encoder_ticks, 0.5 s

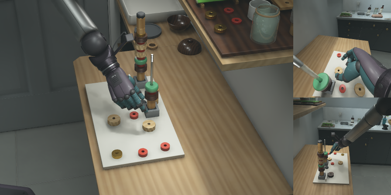R joints -52 62 -43 102 107 -9 11, 630 73 113, 56 18 -81, 31 -95 0, 34, tips 15 13 124, 15 80 126, 6 44 74, -10 40 66, -21 40 59. Torso joints 767. Base. Camera 816 -1091 1061, -12 78 -62, 99 15 1
1461,2751,1557,3212,3267,1948,2170,34,15,13,124,15,80,126,6,44,74,-10,40,66,-21,40,59,767,0,0,2048

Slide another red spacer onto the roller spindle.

1739,2769,1749,3044,3352,1835,1904,35,15,12,124,15,81,126,6,44,74,-10,40,66,-21,39,59,767,0,0,2048
